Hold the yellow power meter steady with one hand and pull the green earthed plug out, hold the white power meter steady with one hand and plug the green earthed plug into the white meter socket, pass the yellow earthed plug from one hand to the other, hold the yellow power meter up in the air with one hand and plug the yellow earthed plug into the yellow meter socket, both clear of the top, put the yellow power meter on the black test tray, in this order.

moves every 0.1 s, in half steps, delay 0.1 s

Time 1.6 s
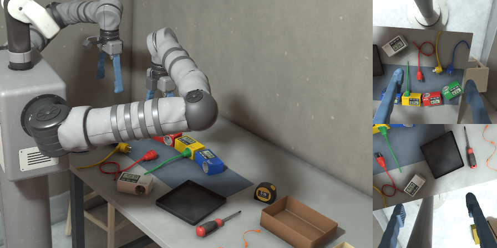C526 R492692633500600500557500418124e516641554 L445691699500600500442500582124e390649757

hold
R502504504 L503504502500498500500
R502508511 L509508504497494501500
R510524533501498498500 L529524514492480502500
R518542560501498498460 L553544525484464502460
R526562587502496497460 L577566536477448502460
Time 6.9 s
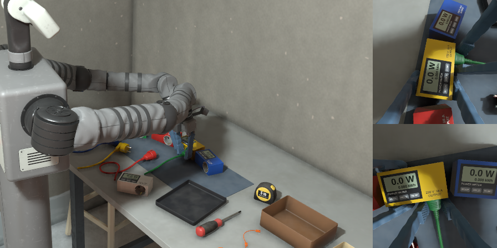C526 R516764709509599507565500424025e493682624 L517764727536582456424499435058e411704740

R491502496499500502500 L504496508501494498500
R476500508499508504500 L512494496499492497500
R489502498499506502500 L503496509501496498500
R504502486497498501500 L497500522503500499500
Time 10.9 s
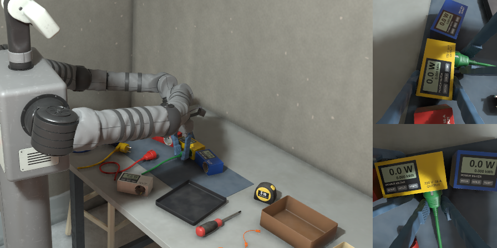C526 R513764707508599507565500424023e496682621 L517764727537582456424499435058e411704740

hold
R490500493
R484500487 L503496507
R473500475500500500500 L501498503500498500500
R469498467 L496502495
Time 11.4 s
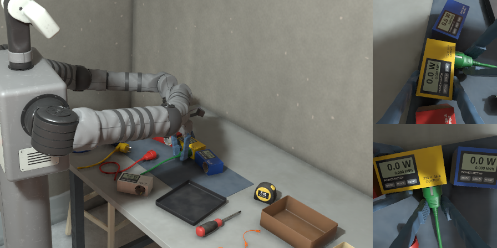C526 R511764706507599507565500424023e497682620 L518763728538582457425500434058e411704741

R469498470 L497502493499504502500
R477498477 L496500495500504500523
hold
R494500494500500500500
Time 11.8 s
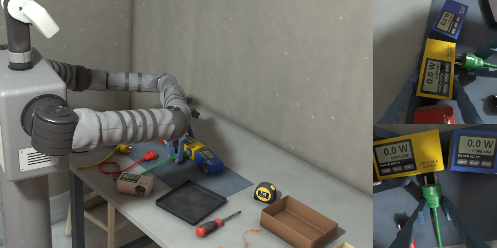C526 R507764701508599507565500424023e501682615 L517764727537582456424499435058e411704740

hold
L500500500
hold
R498498499
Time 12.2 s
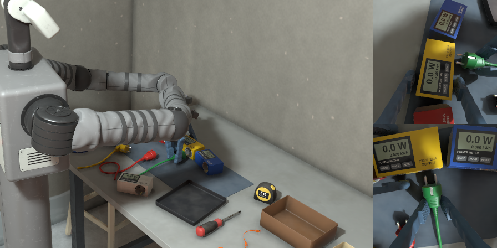C526 R506764700508599507565500424023e502681614 L517764727537582456424500435082e411704741

R498492499 L500494500
R500482500 L498482503
R500460500e506482499 L494456508
R498436499499500502500e509468497 L490432512
R496420492497498501500 L485414509501504498500
